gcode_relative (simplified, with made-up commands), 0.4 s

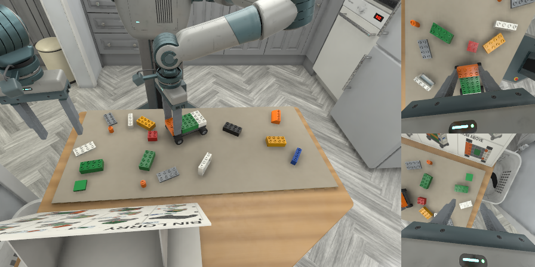R 650 -221 158, 1 0 -100, 15 -99 0, 76. L 547 66 69, 0 0 -100, -91 -42 0, 62. Base. Camera 1064 92 594, -67 9 -74, 8 100 5

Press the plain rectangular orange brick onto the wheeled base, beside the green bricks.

T2 G91 G1 X-2.0 Y2.6 Z-2.9 A0.0 B0.0 C0.0 S52.3
